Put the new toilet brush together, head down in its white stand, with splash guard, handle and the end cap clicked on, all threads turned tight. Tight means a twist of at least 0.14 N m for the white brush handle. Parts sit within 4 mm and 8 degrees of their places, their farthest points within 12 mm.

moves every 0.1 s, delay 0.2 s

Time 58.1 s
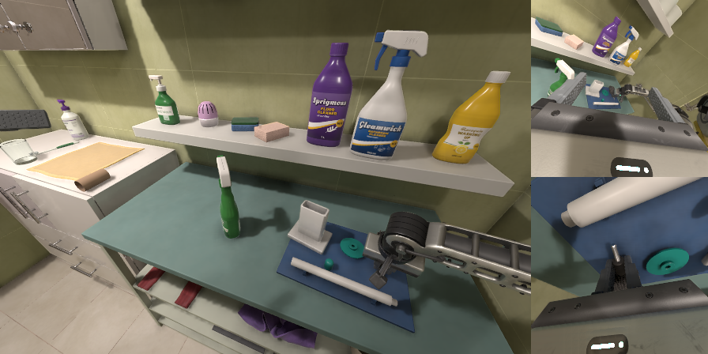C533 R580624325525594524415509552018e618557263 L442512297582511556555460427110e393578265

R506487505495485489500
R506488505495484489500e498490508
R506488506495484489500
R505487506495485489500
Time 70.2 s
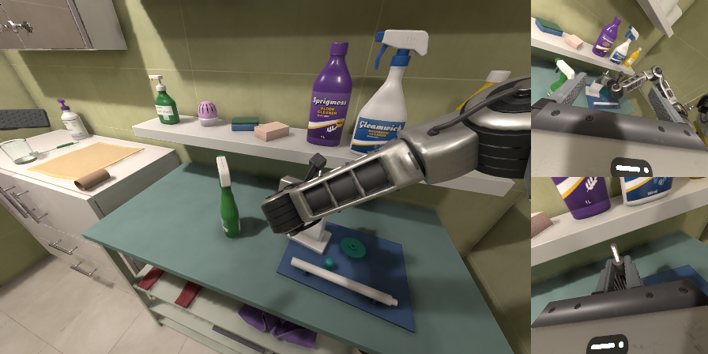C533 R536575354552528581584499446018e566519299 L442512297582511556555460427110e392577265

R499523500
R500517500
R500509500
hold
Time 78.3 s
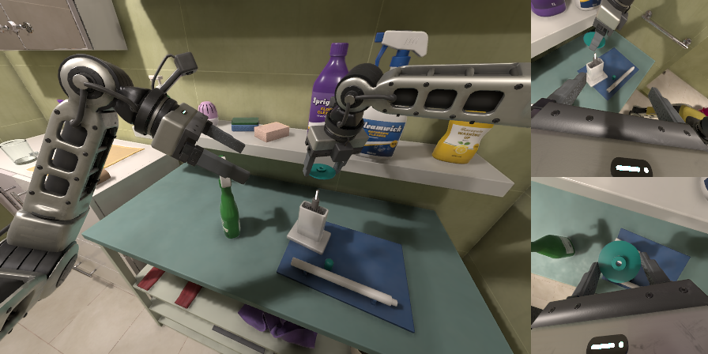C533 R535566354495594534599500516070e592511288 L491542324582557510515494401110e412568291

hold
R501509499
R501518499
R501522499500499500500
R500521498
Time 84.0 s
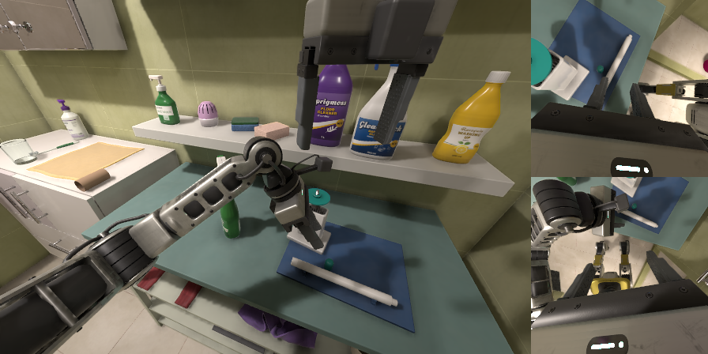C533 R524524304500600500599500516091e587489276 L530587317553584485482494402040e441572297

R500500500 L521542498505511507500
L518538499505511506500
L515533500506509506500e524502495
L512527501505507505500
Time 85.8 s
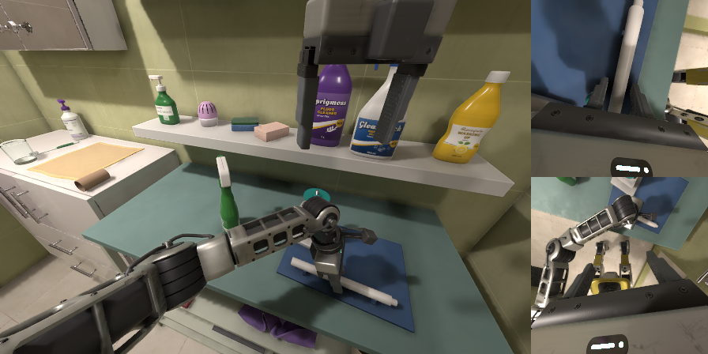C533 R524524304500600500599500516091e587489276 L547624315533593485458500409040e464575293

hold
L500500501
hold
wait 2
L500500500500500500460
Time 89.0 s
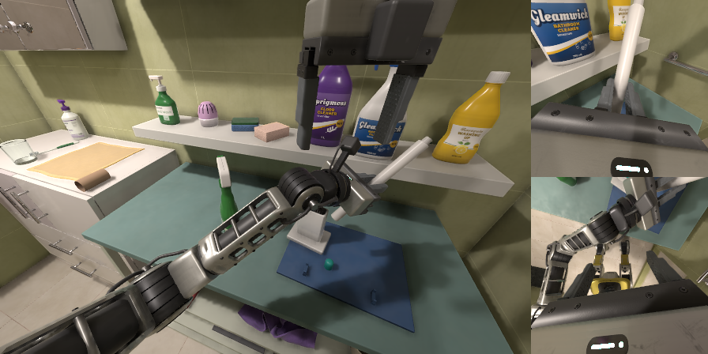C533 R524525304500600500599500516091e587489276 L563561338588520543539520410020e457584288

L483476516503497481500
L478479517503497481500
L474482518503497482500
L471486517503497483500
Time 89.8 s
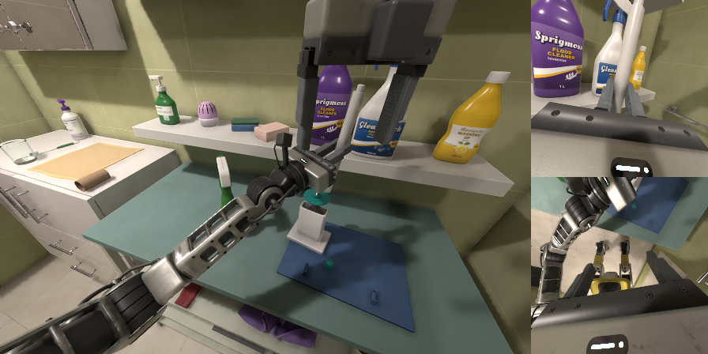C533 R524525304500600500599500516091e587489276 L543545352581470550553503415020e446588286

L494500502
hold
hold
hold
hold
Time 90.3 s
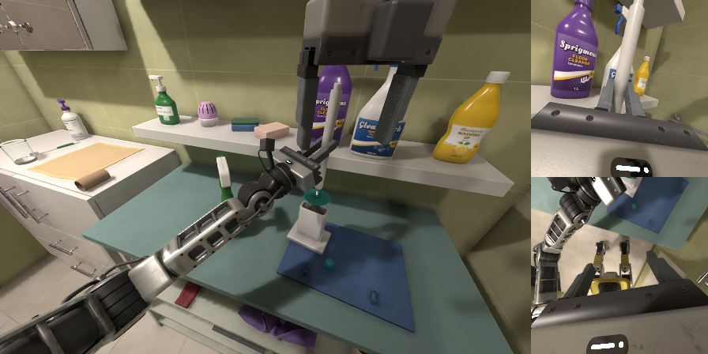C533 R524525304500600500599500516091e587489276 L537545355578464551555500416020e439587286

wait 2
L500503500
L500505500501500499500
L499507500
L499508501500500500500
L500509501
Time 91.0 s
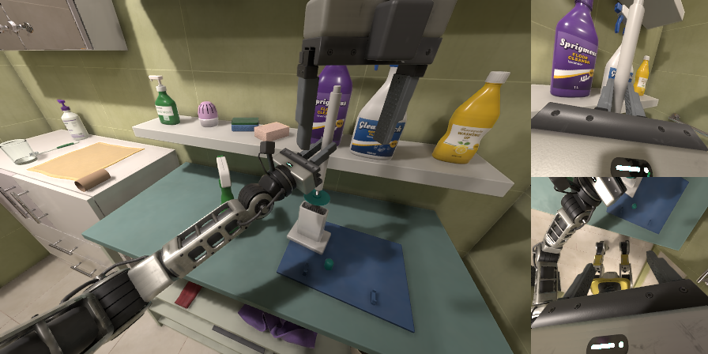C533 R524525304500600500599500516091e587489276 L538546355578463551555500416020e439587287

L500508500
L500505499
hold
hold
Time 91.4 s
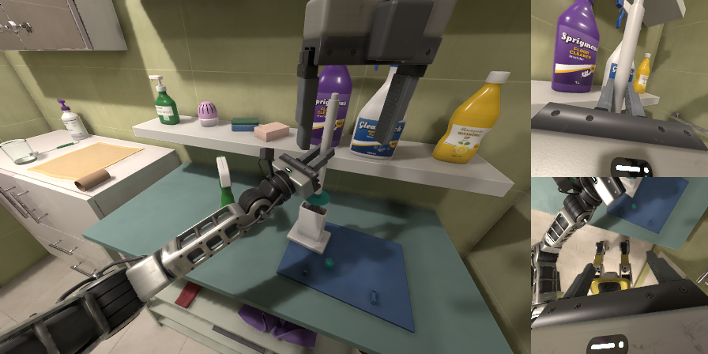C533 R524525304500600500599500516091e587489276 L537550355578463551555500416020e437586287

hold
L500501500500500500540
L500501500500500500540
L500501500500500500533
hold
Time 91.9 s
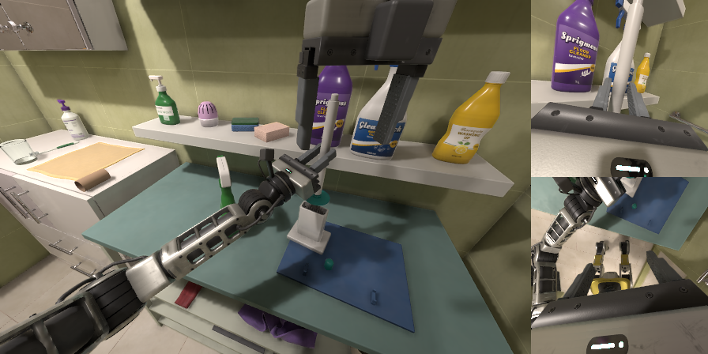C533 R524525304500600500599500516091e587489276 L537550355578463551555500416044e437587287

hold
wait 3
R503500515499500500471 L495515499498504504540
R505500530499501500500 L488531497495508509540
R508501540499501500500 L483538499494509513525
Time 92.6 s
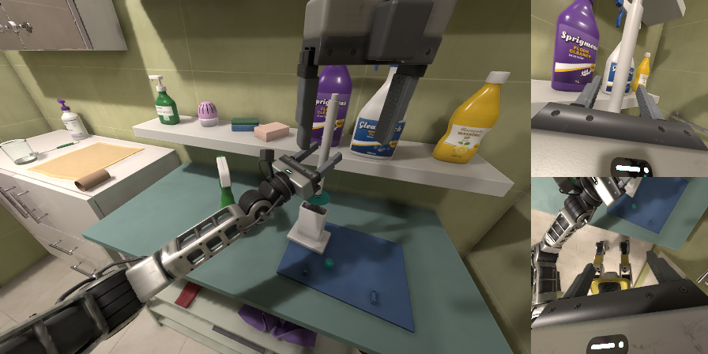C533 R524524305500600500599500516091e587489276 L537551354578463550554500416067e437587287

R511502543499501500500 L484536499494508515500
R514503545e487507512 L486532498493506517500
R515504546e485506512 L488529498493505518500
R514504545e483507513 L491525497492503517500
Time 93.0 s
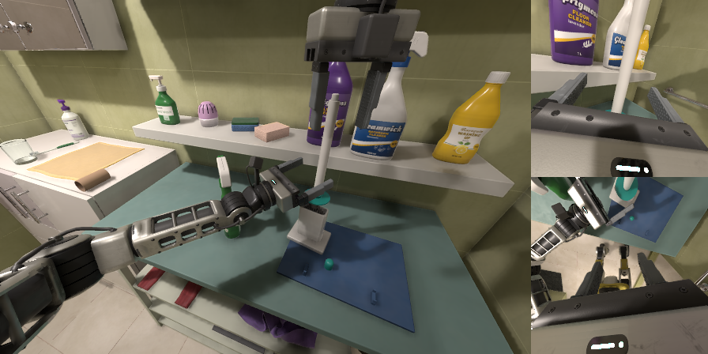C533 R528525322500600497599501514062e583492281 L531566354589484543544502410108e421572293

R514506541e483508512 L493524497492501517500
R509505525e489506507 L496524495491500517500
R503501509 L497523495490498517500
L500523493489496516500e504499502
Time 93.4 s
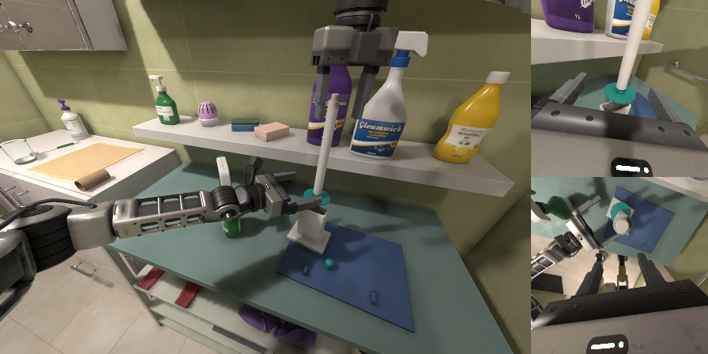C533 R534527340499600497599501514062e576496287 L527577352591512540540502408108e415559297

L503523493489495516500e509503503
L505524495489494515500
L506525495489492514500
L508524497490489512500
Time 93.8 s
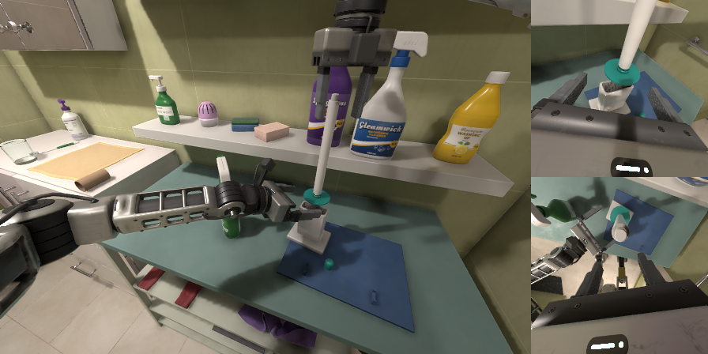C533 R534527340500600498599501514062e575496287 L527587350582539541546497411108e416557298

L509522499492488510500
L506513500496492506500
L502505500
hold
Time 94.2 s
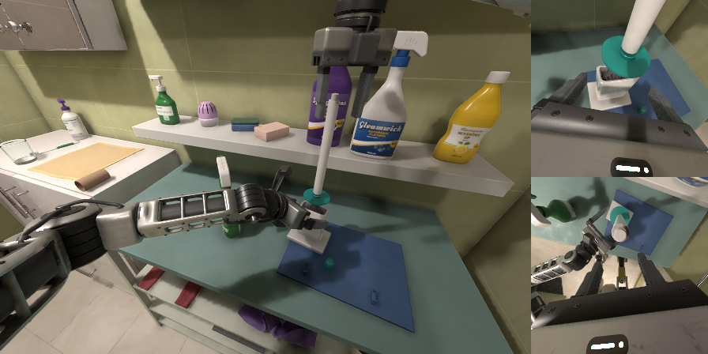C533 R534527340500600498599501514062e575496287 L531597349568557546559494420108e424562299

L499500500500500500500
hold
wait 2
R502504510 L503505502499495502500
R505507520501500500500 L506510504498490504500
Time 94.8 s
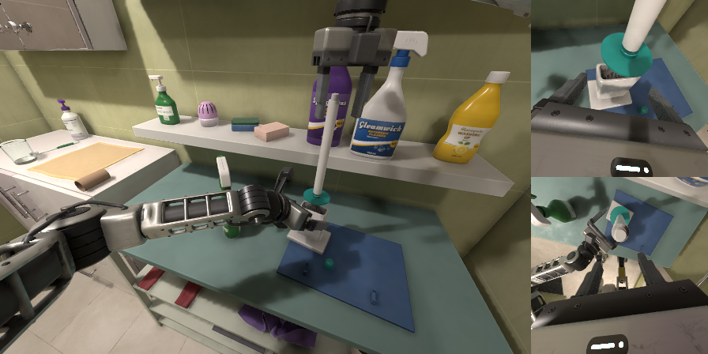C533 R534527340500600498599501514062e575496287 L531597349567558546560494420108e426562299

R505509524 L509512507498487504500
R503509521501499500500 L508511509499486504500
R500508518 L508508509501487503500
R500507514501499499500 L507506508502489502500
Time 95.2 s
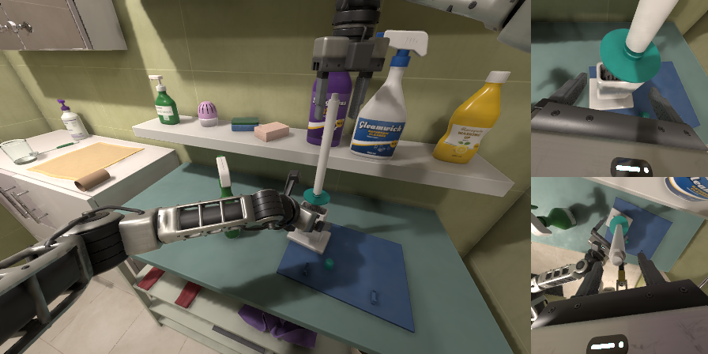C533 R535530348499600499599501514062e571498290 L533601351557562554571496430108e432565300

R500504508 L505503508502491501500
R500501502501500500500 L503502506502493500500
L502501503502496500500
hold
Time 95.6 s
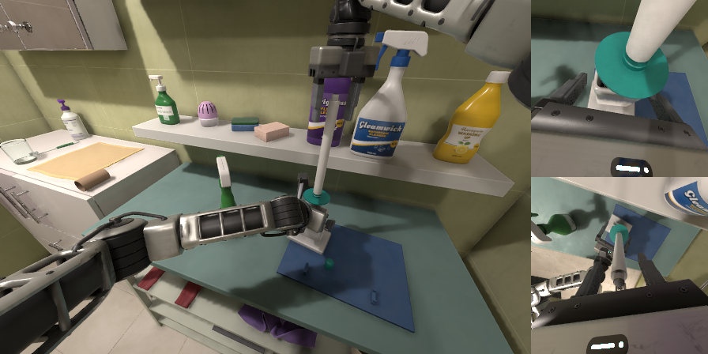C533 R535532353500600500599500516062e566501292 L536603355546562563581499442108e441569299

hold
hold
R500500500500500500460 L500500500500500500463
R500500500500500500460
R500500500500500500465
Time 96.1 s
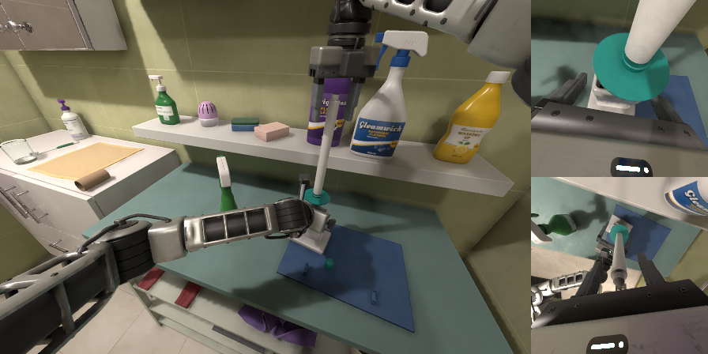C533 R535532353500600500599500515062e567501292 L536603355544561565583500444108e443569299

hold
hold
hold
R500500501500512500500
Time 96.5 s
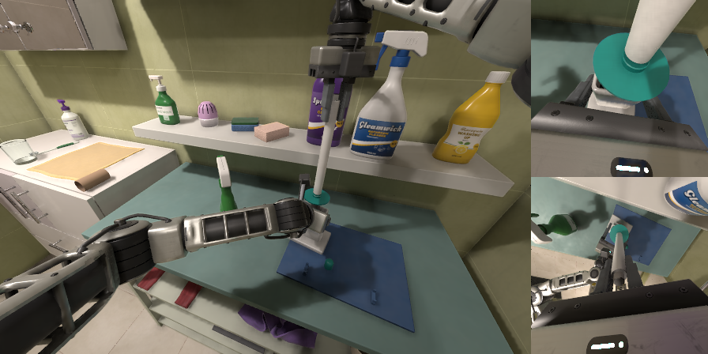C533 R535532353500600500599500515021e567501292 L536603355544561565583500444079e443569299

R500500501500534500500
R500500500500549500500
R500500500500554500500
R500500500501555500500
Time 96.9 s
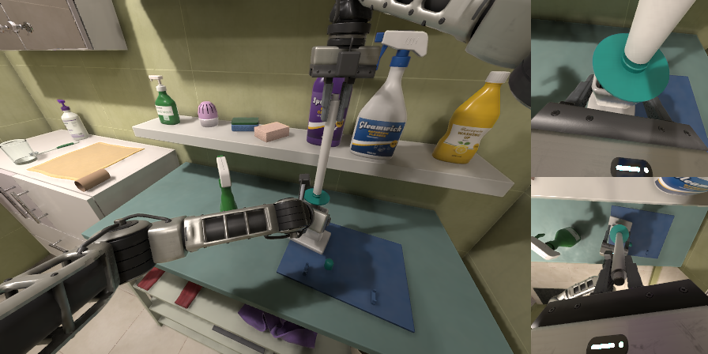C533 R535532353500600500599500483021e566501292 L536603355544561565583500444079e443569299

R500500500501555500500
R500500501500555500500e497495497
R501500501500555500500
R500500500501555500500
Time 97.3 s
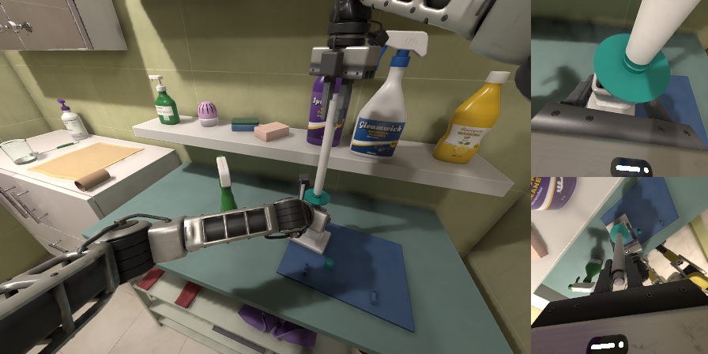C533 R535532353500600500556500417021e566500292 L536603355544561565583500444079e443569299

R500500500501555500500
R500500501500555500500
R500500501500555499500
R500500500500555499500
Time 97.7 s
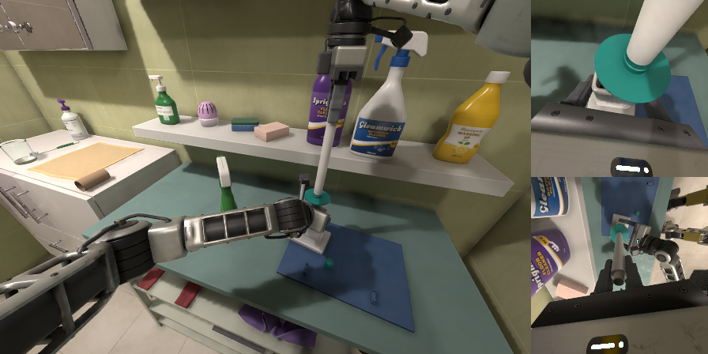C533 R535532353499600500479499402021e566498291 L536603355544561565583500444079e442569299

R501500500501555500500
R501500500501555500500e498492497
R500500500500555499500
R500500500500555499500
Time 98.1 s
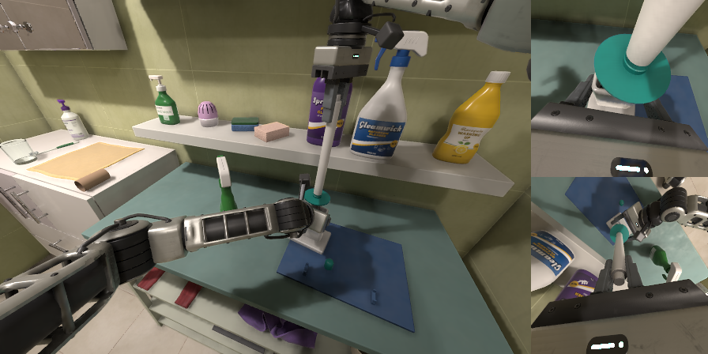C533 R535532353499600500415499448021e565497290 L536603355544561565583500444079e443569299

R500500500500555500500
R501500500500555500500
R500500500500554499500
R500500500500555499500
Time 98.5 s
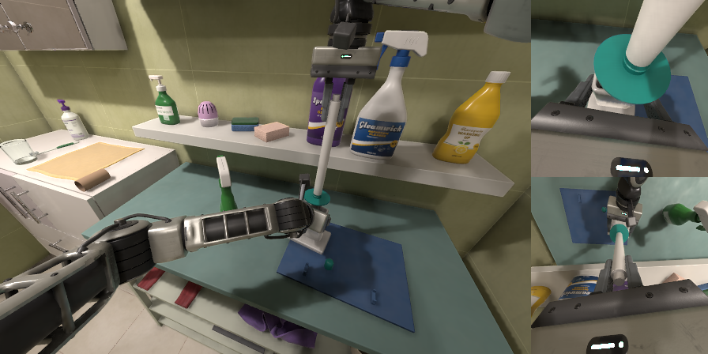C533 R535532353499600500404499526021e564495289 L536603355544561565583500444079e442569299

R500500500500555500500
R500500500500555500500
R500500500500555500500
R500500500500555500500
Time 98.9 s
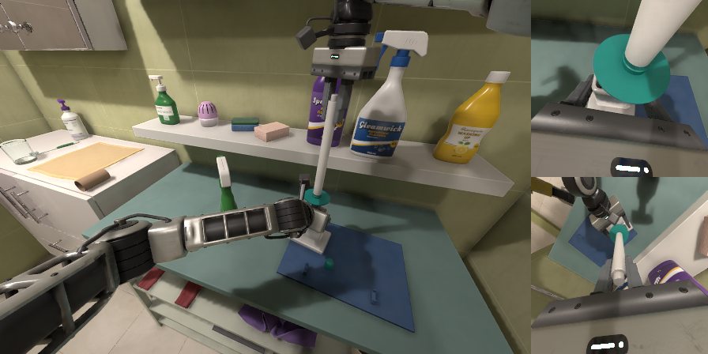C533 R535532353499600500452500588021e563494288 L536603355544561565583500444079e443569299

R500500500500555500500
R500500500500555500500
R500500500500555500500
R500500500500543500500
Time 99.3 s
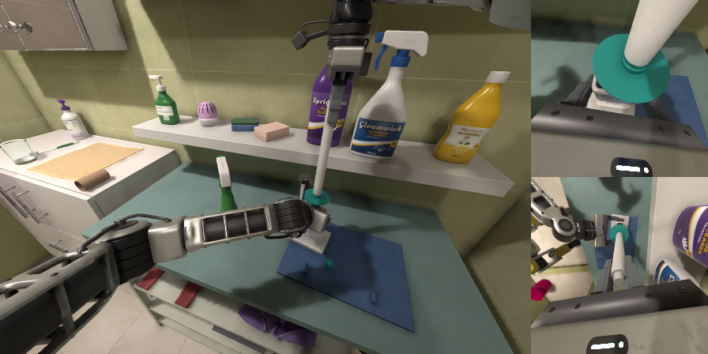C533 R535532353500600500531500595021e562492288 L536603355544561565583500444079e443569299

R500500500500521500500
hold
hold
R500500500500477500513
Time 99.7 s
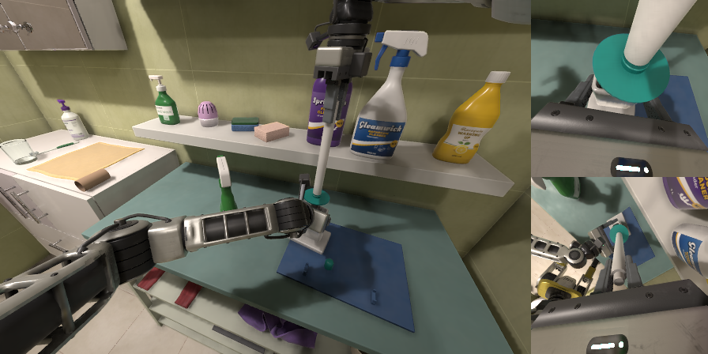C533 R535532353500600500572500569021e561491287 L536603355544561565583500444079e443569299

R500500500500454499500
R500500500500445499500
R500500500500444500500
R500501500500444500500
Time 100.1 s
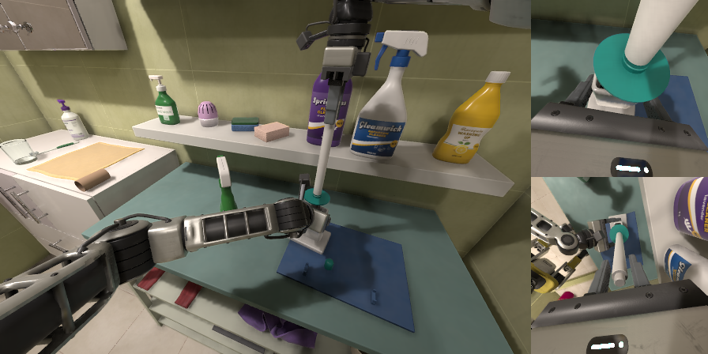C533 R535532353500600500537500593034e561492287 L536603355544561565583500444079e443569299

R500500500500444500500
R500500500500444500500
R500500500500444500500
R500500500500444499500e501502501
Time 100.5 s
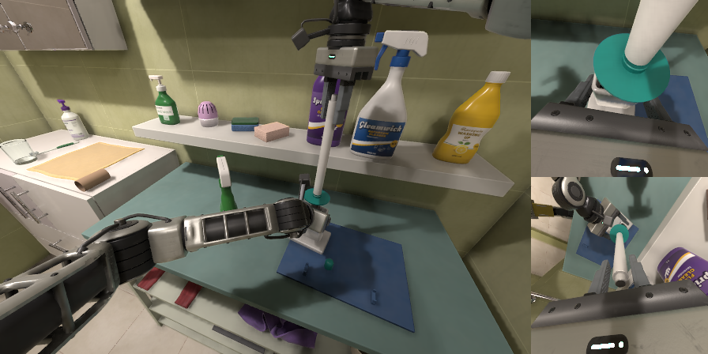C533 R535532353500600500456500590034e563494289 L536603355544561565583500444079e443569299

R500500500500444499500
R500500500500444500500
R500500500500444500500
R500500500500444500500
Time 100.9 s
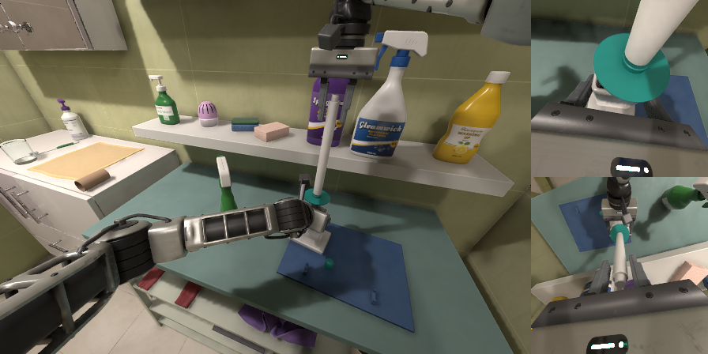C533 R535533353500600500404500529034e564495289 L536603355544561565583500444079e443569299

R500500500500444500500
R500500500500444500500
R500500500500444499500
R500500500500444499500e499501501
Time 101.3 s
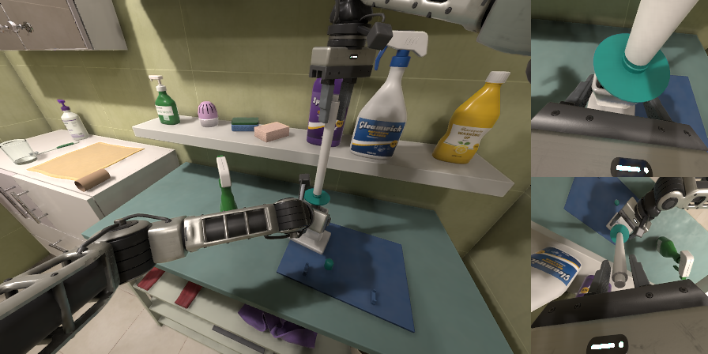C533 R536532353500600500414500449034e566497290 L536603355544561565583500444079e443569299

R500500500500444500500
R500500500500444500500
R500500500500444500500
R499500500500444500500
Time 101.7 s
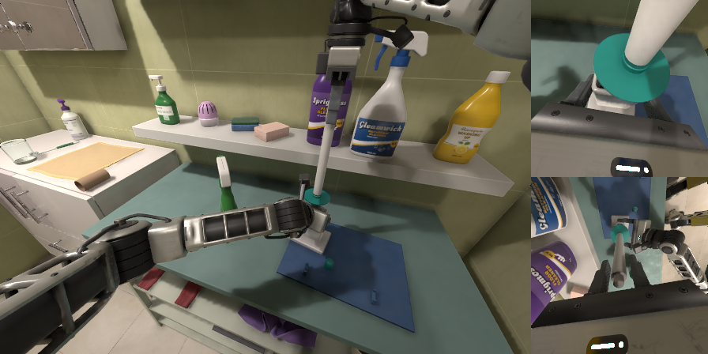C533 R536532353500600500479500402034e566498291 L536603355544561565583500444079e443569299

R500500500500444499500
R500500500500444499500
R500500500500448500500
R500500500500467500500
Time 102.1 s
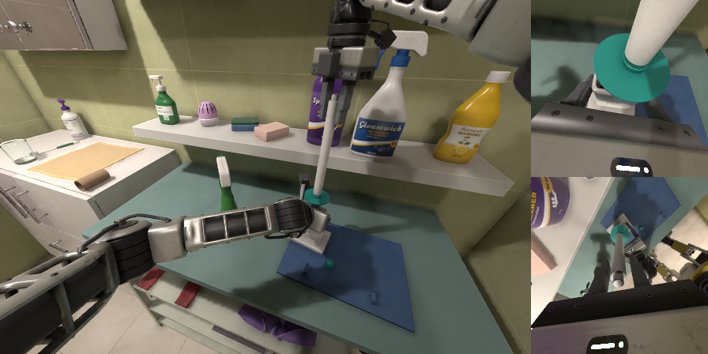C533 R535532353500600500558500418034e567500292 L536603355544561565583500444079e443569299

R500500500500487500500
hold
hold
R500500500500524500481
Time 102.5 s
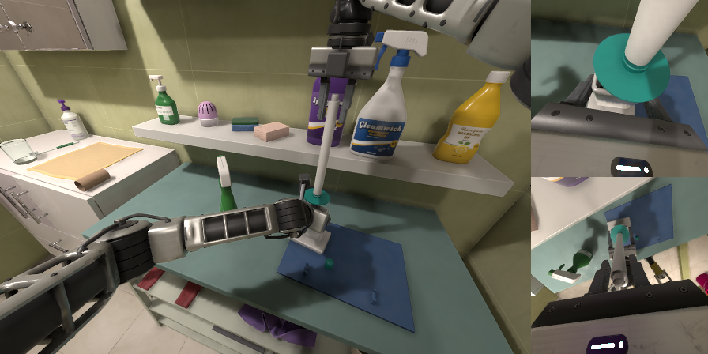C533 R535532353500600500585501448034e567501292 L536603355544561565583500444079e443569299

R500500500500546500500e498495498
R500500500500555500500
R500500500500556500500
R500500500500557500500
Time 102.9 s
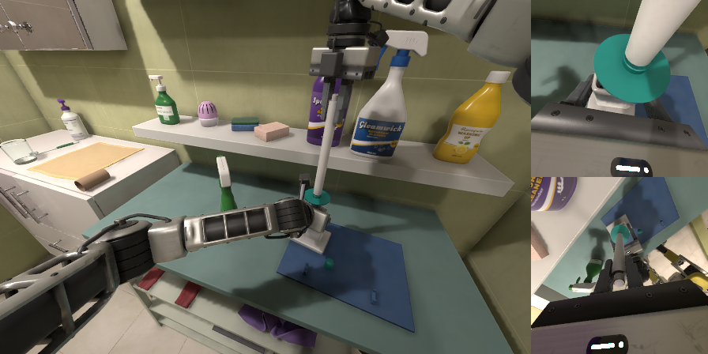C533 R535533353500600500556500417021e566500292 L536603355544561565583500444079e443569299

R500500500500556500500
R500500500500556500500
R500500500500556500500e498495497
R500500500500556500500
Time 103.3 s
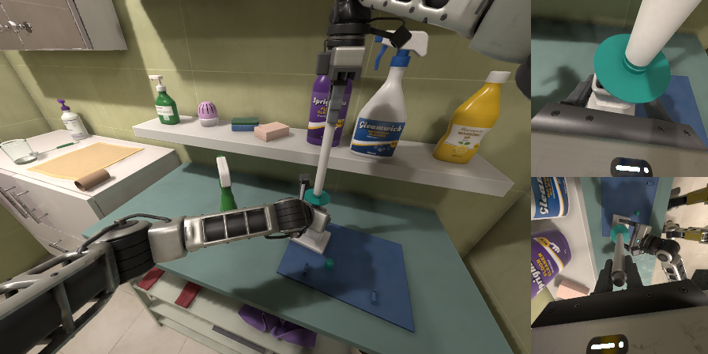C533 R535533353500600500477500403021e566499291 L536603355544561565583500444079e443569299

R500500500501556500500
R500500500501556500500
R501500500501556500500
R500500500501556500500
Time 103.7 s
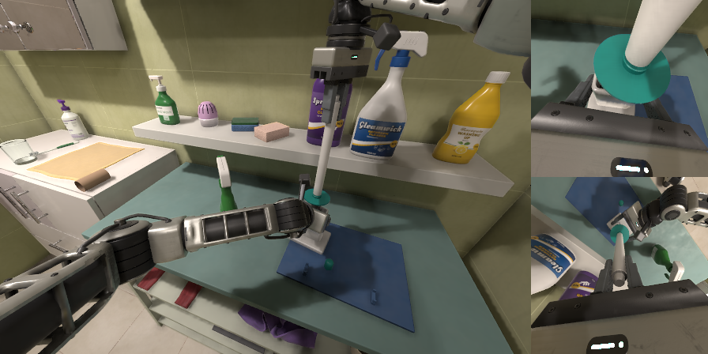C533 R535533353500600500413500451021e565498291 L536603355544561565583500444079e443569299

R500500501501556500500
R500500501500556500500e496494496
R501500501501557500500
R500500500501556500500
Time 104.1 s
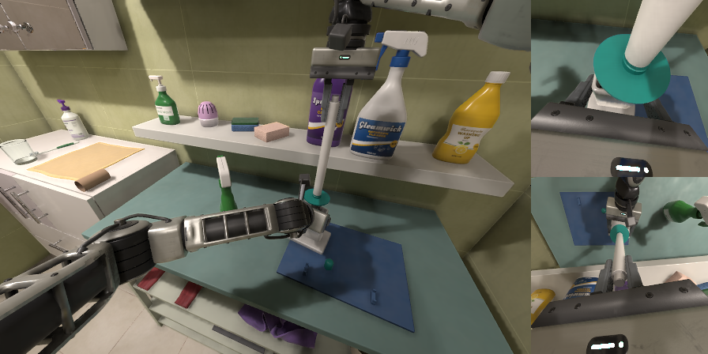C533 R535533353500600499405500531021e565496290 L536603355544561565583500444079e443569299

R500500500501556499500
R500500501500556499500
R501500501500556500500
R501500500501556500500
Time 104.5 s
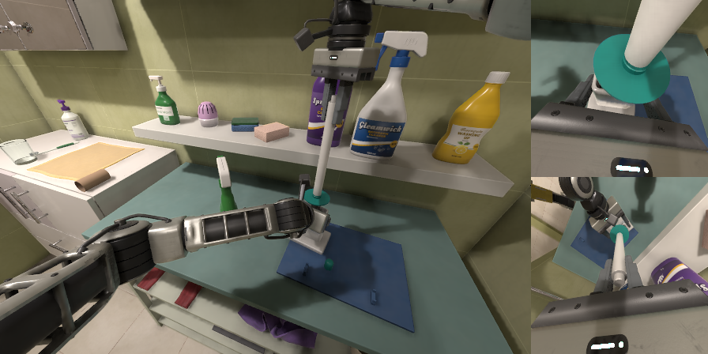C533 R535533353500600500459500591021e564494289 L536603355544561565583500444079e443569299

R500500500501556499500
R500500501500557499500
R500500501500553499500e493496495
R501500500500533499500
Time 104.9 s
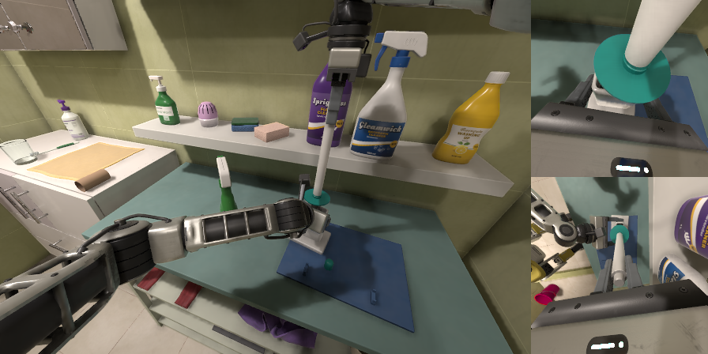C533 R535533353499600500539501592021e563493288 L536603355544561565583500444079e443569299

R500500499500512499500
R501500500
hold
R501500500500496499513
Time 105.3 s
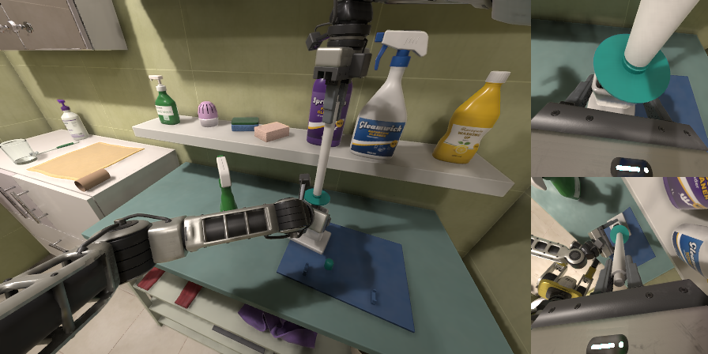C533 R535533353499600500572501569021e561492287 L536603355544561565583500444079e443569299

R500500500500477499500
R499500500500456499500
R500500500500446499500
R500500500500444500500
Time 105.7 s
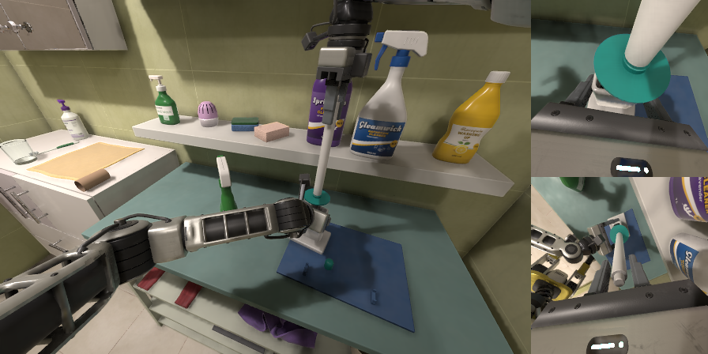C533 R535533353500600500555500584034e561492287 L536603355544561565583500444079e443569299

R500501500500444500500
R500500500500444500500
R500500500500444499500
R500500500500444499500
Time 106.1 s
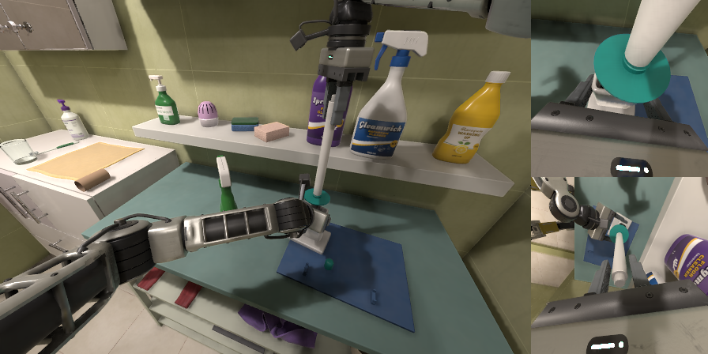C533 R535533353500600500476500597034e563494288 L536603355544561565583500444079e443569299

R500500500500444500500e502501500
R500500500500444500500
R500500500500444500500
R500500500500444500500
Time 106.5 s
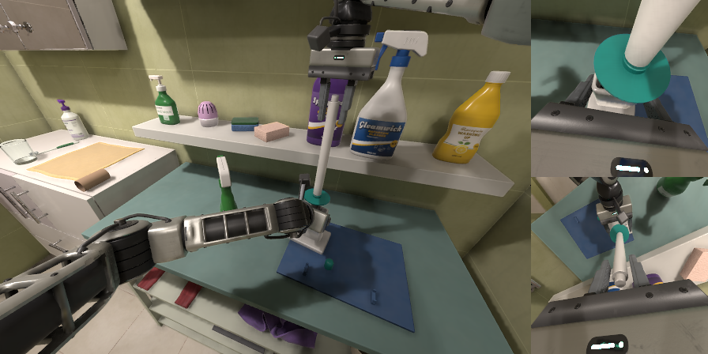C533 R536533353500600500412500548034e564495289 L536603355544561565583500444079e443569299

R500500500500444500500
R500500500500444500500
R500500500500444499500
R500500500500444499500
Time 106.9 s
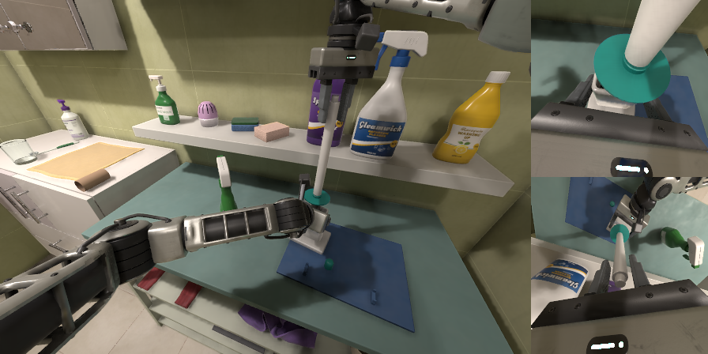C533 R535533353500600500409500458034e566497290 L536603355544562565583500444079e443569299

R499500500500444500500
R500500500500444500500
R500500500500444500500e500501500
R500500500500444499500
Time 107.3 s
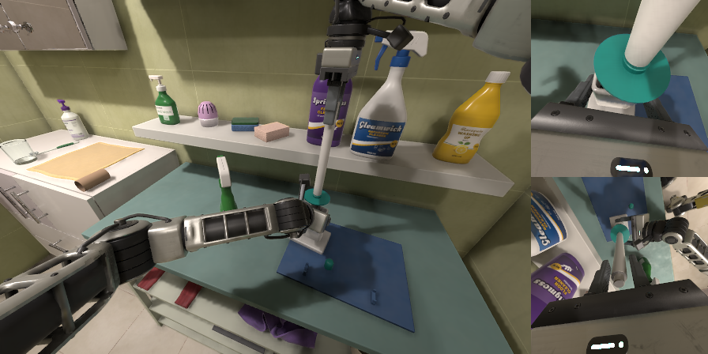C533 R535533353500600500460500408034e566499291 L536603355544562565583500444079e443569299

R500500500500444499500
R500500500499448500500
R500500500499467500500
R500500500500487500500
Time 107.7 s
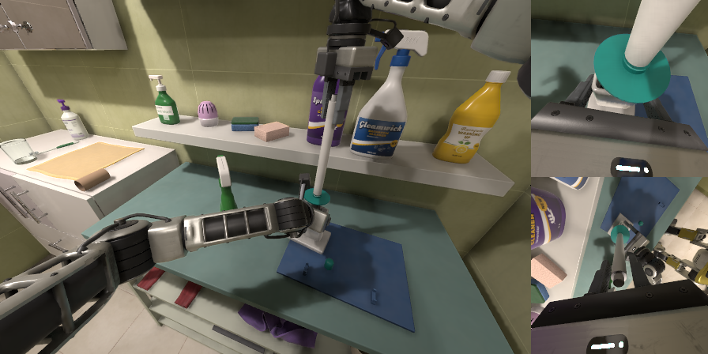C533 R535533353500600500540500408034e566499291 L536603355544562565583500444079e443569299

hold
hold
R500500500500524500481
R500500500500547500500
